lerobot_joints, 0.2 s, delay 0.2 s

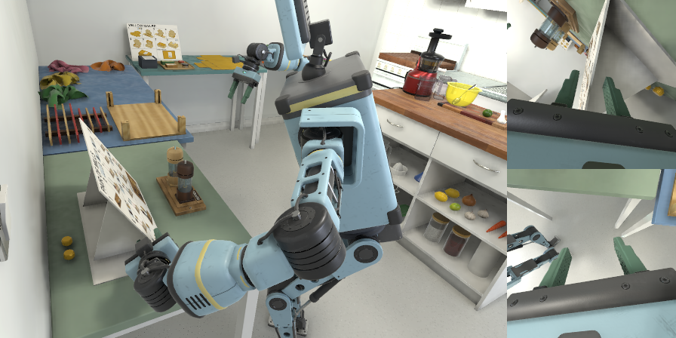R joints 142 87 -98 127 -69 75 -19, 404 -324 241, 25 42 -87, 86 -51 0, 66. L joints 106 92 -112 94 4 54 -91, 440 431 96, 50 -83 -26, 67 56 -48, 38. Torso joints 403. Base. Camera 129 1024 678, 11 -87 -49, -98 -18 11
{"right_j1.pos": 142.0, "right_j2.pos": 87.3, "right_j3.pos": -98.3, "right_j4.pos": 126.7, "right_j5.pos": -69.4, "right_j6.pos": 75.1, "right_j7.pos": -18.9, "right_grip.pos": 60, "left_j1.pos": 105.6, "left_j2.pos": 91.7, "left_j3.pos": -112.3, "left_j4.pos": 94.0, "left_j5.pos": 3.7, "left_j6.pos": 53.6, "left_j7.pos": -90.8, "left_grip.pos": 34, "t1.pos": 403.4, "forward.pos": 0.0, "left.pos": 0.0, "turn_left.pos": 0.0}

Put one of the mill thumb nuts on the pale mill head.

{"right_j1.pos": 142.0, "right_j2.pos": 87.3, "right_j3.pos": -98.3, "right_j4.pos": 126.7, "right_j5.pos": -69.4, "right_j6.pos": 75.1, "right_j7.pos": -18.9, "right_grip.pos": 60, "left_j1.pos": 105.4, "left_j2.pos": 90.1, "left_j3.pos": -111.7, "left_j4.pos": 94.7, "left_j5.pos": 4.2, "left_j6.pos": 51.3, "left_j7.pos": -90.6, "left_grip.pos": 2, "t1.pos": 403.4, "forward.pos": 0.1, "left.pos": -0.1, "turn_left.pos": 0.0}
